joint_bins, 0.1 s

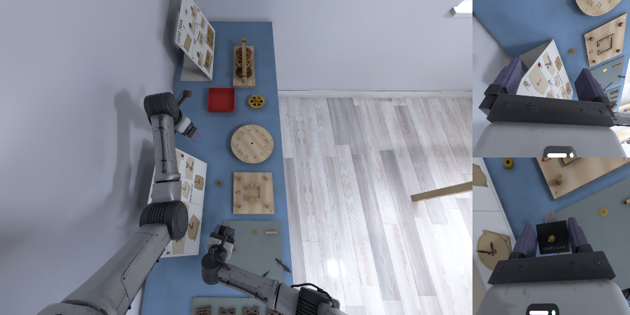R joints -3 1 -72 75 -48 -78 -79, 232 46 96, 66 -19 -72, -28 -96 0, 55. L joints 30 -7 8 78 0 -103 141, 587 190 310, 8 -18 -98, -58 -81 9, 94. Torso joints 700. Base. Head 0 69. Camera 216 0 983, 36 0 -93, 0 -100 0

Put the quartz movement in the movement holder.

127 129 128 132 128 126 126 122 128 128 128 128 128 128 128 255 128 128 128 128 128 128
